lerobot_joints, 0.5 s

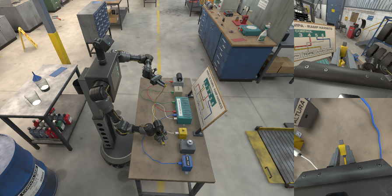R joints 17 7 8 92 -30 -98 61, 547 -354 935, 20 -17 -96, -67 -74 0, 19. L joints 65 32 -85 129 15 -56 62, 550 -2 1296, 77 -62 -11, -62 -78 3, 19. Torso joints 930. Base. Camera 481 -1025 2163, -6 70 -71, 100 6 -2
{"right_j1.pos": 17.2, "right_j2.pos": 6.8, "right_j3.pos": 8.4, "right_j4.pos": 92.0, "right_j5.pos": -29.5, "right_j6.pos": -98.1, "right_j7.pos": 61.2, "right_grip.pos": 17, "left_j1.pos": 65.3, "left_j2.pos": 31.8, "left_j3.pos": -84.8, "left_j4.pos": 128.9, "left_j5.pos": 14.6, "left_j6.pos": -56.1, "left_j7.pos": 62.2, "left_grip.pos": 17, "t1.pos": 929.8, "forward.pos": 0.0, "left.pos": 0.0, "turn_left.pos": 0.0}

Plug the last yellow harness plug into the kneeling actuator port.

{"right_j1.pos": 23.7, "right_j2.pos": 6.3, "right_j3.pos": 14.9, "right_j4.pos": 82.3, "right_j5.pos": -39.0, "right_j6.pos": -92.0, "right_j7.pos": 43.0, "right_grip.pos": 0, "left_j1.pos": 55.3, "left_j2.pos": 26.9, "left_j3.pos": -86.3, "left_j4.pos": 122.9, "left_j5.pos": 31.2, "left_j6.pos": -71.1, "left_j7.pos": 47.5, "left_grip.pos": 0, "t1.pos": 930.1, "forward.pos": 0.0, "left.pos": 0.0, "turn_left.pos": 0.0}
